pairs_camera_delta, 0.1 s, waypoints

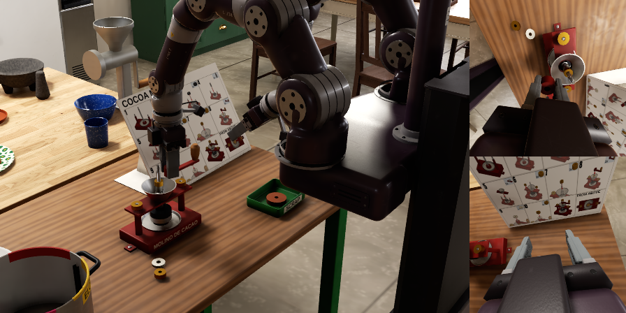R 20 -73 1770, -57 43 70, 61 -36 71, 70. L -155 31 1532, -1 90 45, -48 -40 79, 27. Base. Camera 1786, 0 -89 -45

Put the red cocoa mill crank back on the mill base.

R: position x=-1 y=+0 z=-1 | L: position x=-19 y=-24 z=+17 rotation rx=+0.3 ry=+1.4 rz=+0.7 grip=-11 | base forward=+0 left=+0 turn_left=+0.0
